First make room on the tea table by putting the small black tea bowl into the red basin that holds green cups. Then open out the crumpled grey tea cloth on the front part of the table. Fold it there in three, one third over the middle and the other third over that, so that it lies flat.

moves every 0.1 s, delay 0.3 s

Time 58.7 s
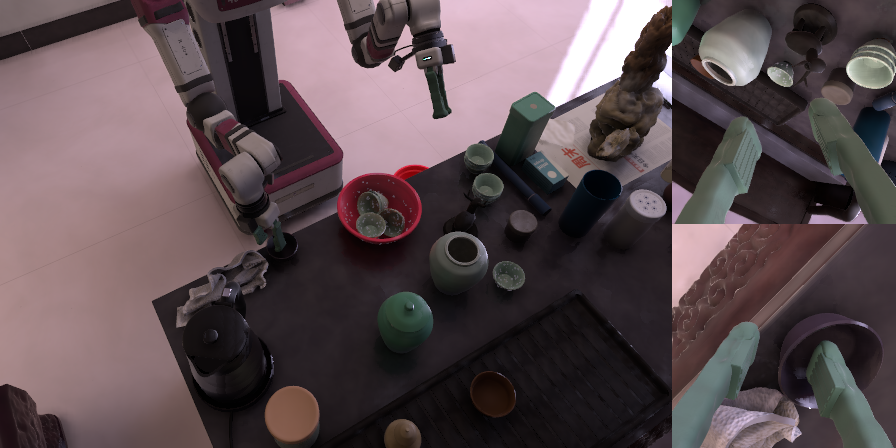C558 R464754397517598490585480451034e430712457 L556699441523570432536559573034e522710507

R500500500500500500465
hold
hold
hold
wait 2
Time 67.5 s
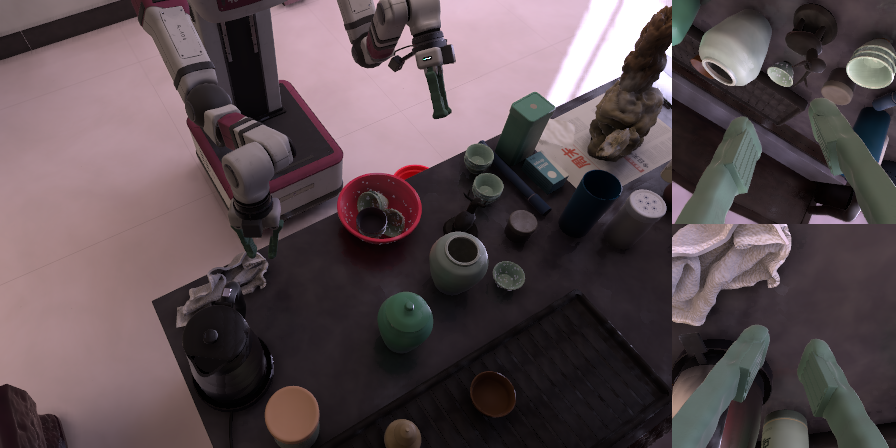C558 R463724373501599485600498496022e438686436 L556699441523570432536559573034e522710507

R500500500
hold
R500501500
R500505500e500504500 L500505500e500505500
R500512500e500512500 L500512500e500513500
R500520500e500519500 L500520500e499519500
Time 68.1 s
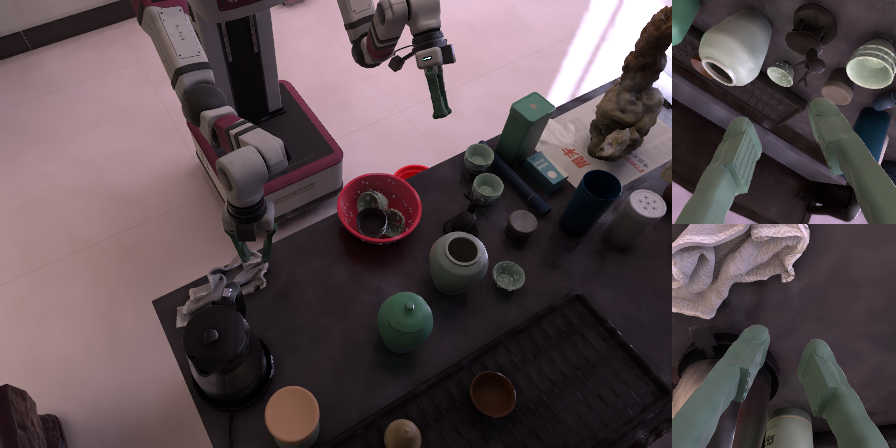C558 R461724372500599484600500498022e437686435 L556699441523570432536559573034e522710507

R500525500e500522501 L500525500e498523502
R500525500e500522501 L500525500e498523502
R500521500e500520500 L500522500e499521501
R500518500e500519500 L500519500e500519500
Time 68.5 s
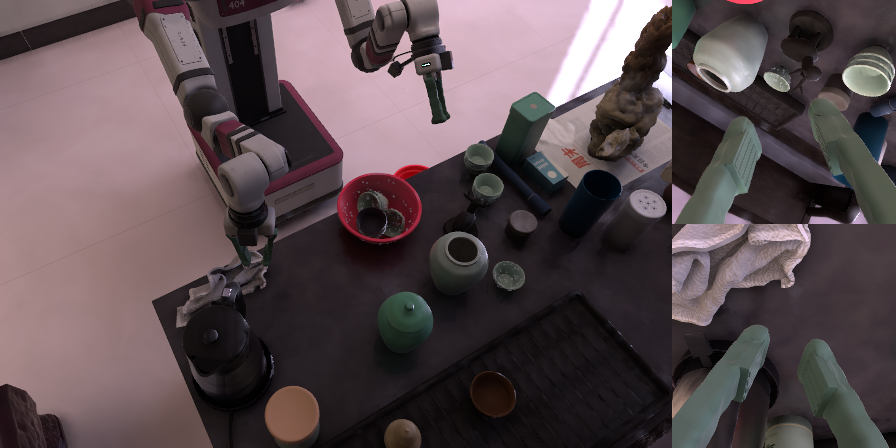C558 R461729372500599484600500498022e437690435 L556704441523570432535559573034e522715507

R500518500e500519500 L500518500e501519499
R500516500e500519499 L500515500e502518498
R500510500e500514499 L500509500e504513497
hold
